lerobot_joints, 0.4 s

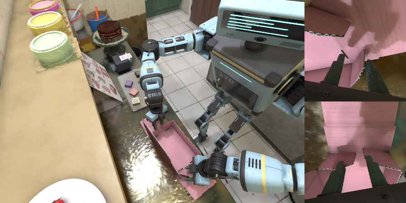R joints 112 32 -94 96 88 -73 -37, 530 -105 890, 6 19 -98, -98 -16 -9, 40. L joints 127 40 -123 101 89 -39 20, 563 172 867, 29 -31 -91, 65 76 -5, 40. Torso joints 418. Base. Camera 773 259 1682, -31 -52 -79, -82 57 -6
{"right_j1.pos": 111.5, "right_j2.pos": 32.2, "right_j3.pos": -94.3, "right_j4.pos": 95.5, "right_j5.pos": 87.9, "right_j6.pos": -72.9, "right_j7.pos": -36.6, "right_grip.pos": 36, "left_j1.pos": 127.3, "left_j2.pos": 40.5, "left_j3.pos": -123.4, "left_j4.pos": 100.6, "left_j5.pos": 88.7, "left_j6.pos": -38.9, "left_j7.pos": 20.3, "left_grip.pos": 36, "t1.pos": 418.2, "forward.pos": 0.0, "left.pos": 0.0, "turn_left.pos": 0.0}

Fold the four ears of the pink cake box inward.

{"right_j1.pos": 110.9, "right_j2.pos": 31.7, "right_j3.pos": -94.8, "right_j4.pos": 94.6, "right_j5.pos": 87.6, "right_j6.pos": -72.6, "right_j7.pos": -36.8, "right_grip.pos": 37, "left_j1.pos": 130.8, "left_j2.pos": 44.9, "left_j3.pos": -121.2, "left_j4.pos": 103.3, "left_j5.pos": 93.5, "left_j6.pos": -43.4, "left_j7.pos": 13.3, "left_grip.pos": 36, "t1.pos": 417.7, "forward.pos": -0.1, "left.pos": 0.0, "turn_left.pos": 0.0}
